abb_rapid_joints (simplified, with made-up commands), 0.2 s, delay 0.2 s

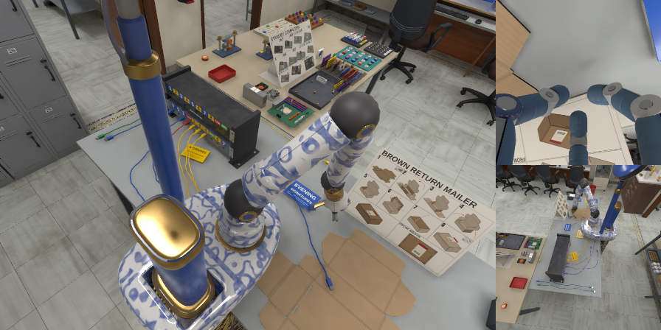R joints 36 32 12 138 28 -16 -84, 423 -180 74, 36 -21 -91, 84 50 21, 21, tips 0 -19 146, 16 9 147, -16 9 146. Torso joints 588. Base. Camera -244 -227 944, 51 39 -77, 68 -73 8
MoveAbsJ [36.1,32.4,11.9,138.1,27.5,-16.3,-84.3], v10, fine, tool0;
g_MoveTo 21.1;
Set_thumb [0.0,-18.6,146.1];
Set_index [16.1,9.1,146.5];
Set_middle [-16.1,9.4,146.4];
Set_torso [587.8];
Set_base [0.0,0.0,0.0];

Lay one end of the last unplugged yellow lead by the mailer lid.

MoveAbsJ [4.8,38.4,6.6,127.4,73.1,-32.6,-85.7], v800, fine, tool0;
g_MoveTo 21.0;
Set_thumb [0.0,-17.8,146.2];
Set_index [15.8,8.9,146.6];
Set_middle [-15.9,9.1,146.5];
Set_base [0.2,-0.1,0.0];
